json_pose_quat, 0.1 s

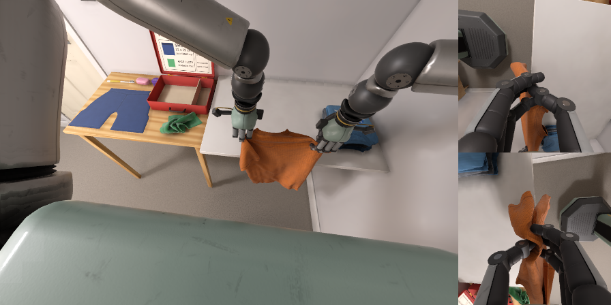R 477 -274 175, 11 -1 -99, -99 1 -11, 3, tips 0 -6 142, 23 3 143, 0 15 147, -23 6 144. L 480 2 190, 13 -1 -99, 99 -1 13, 0, tips 0 -2 141, 23 6 141, 0 -15 150, -23 6 142. Base. Camera 122 6 654, 50 6 -86, 12 -99 0
{"right": {"position": [0.477, -0.274, 0.175], "rotation": [0.037, -0.703, 0.708, -0.044], "gripper": 0.003, "thumb": [0.000, -0.006, 0.142], "index": [0.023, 0.003, 0.143], "middle": [0.000, 0.015, 0.147], "ring": [-0.023, 0.006, 0.144]}, "left": {"position": [0.480, 0.002, 0.190], "rotation": [0.048, 0.710, 0.702, 0.041], "gripper": 0.000, "thumb": [0.000, -0.002, 0.141], "index": [0.023, 0.006, 0.141], "middle": [0.000, -0.015, 0.150], "ring": [-0.023, 0.006, 0.142]}, "base": [0.000, 0.000, 0.000]}

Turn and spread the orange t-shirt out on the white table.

{"right": {"position": [0.500, -0.275, 0.162], "rotation": [0.035, -0.703, 0.709, -0.041], "gripper": 0.000, "thumb": [0.000, 0.008, 0.134], "index": [0.023, -0.001, 0.142], "middle": [0.000, 0.000, 0.141], "ring": [-0.023, 0.001, 0.142]}, "left": {"position": [0.505, 0.002, 0.175], "rotation": [0.042, 0.710, 0.702, 0.035], "thumb": [0.000, -0.014, 0.133], "middle": [0.000, 0.008, 0.140]}}
